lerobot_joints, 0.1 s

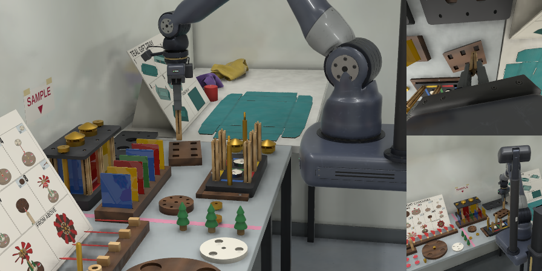R joints 17 44 79 0 57 -31, 536 -141 141, 0 0 -100, 24 -97 0, 15. Torso joints 536. Base. Camera 36 1616 620, 23 -93 -30, -97 -23 -3
{"j1.pos": 16.7, "j2.pos": 43.8, "j3.pos": 79.5, "j4.pos": 0.3, "j5.pos": 56.6, "j6.pos": -30.9, "grip.pos": 14, "t1.pos": 535.9, "forward.pos": 0.0, "left.pos": 0.0, "turn_left.pos": 0.0}

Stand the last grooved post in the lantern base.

{"j1.pos": 15.2, "j2.pos": 38.2, "j3.pos": 89.5, "j4.pos": 0.3, "j5.pos": 52.3, "j6.pos": -25.8, "grip.pos": 0, "t1.pos": 535.9, "forward.pos": 0.0, "left.pos": 0.2, "turn_left.pos": 0.0}
